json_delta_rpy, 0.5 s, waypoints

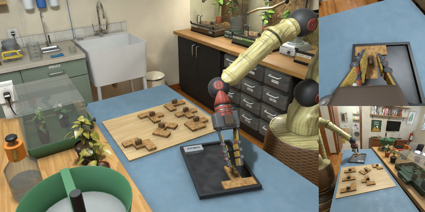R 413 385 862, -16 62 -77, 97 25 0, 27. Base. Camera 560 1257 1524, 11 -89 -44, -99 -9 -6

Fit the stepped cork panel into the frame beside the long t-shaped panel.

{"arm": {"position": {"x": 97.8, "y": -23.9, "z": 44.1}, "rotation": {"roll": -4.7, "pitch": -17.1, "yaw": -18.0}, "grip": 0.30}, "base": {"forward": 0.0, "left": 0.1, "turn_left": 0.0}}
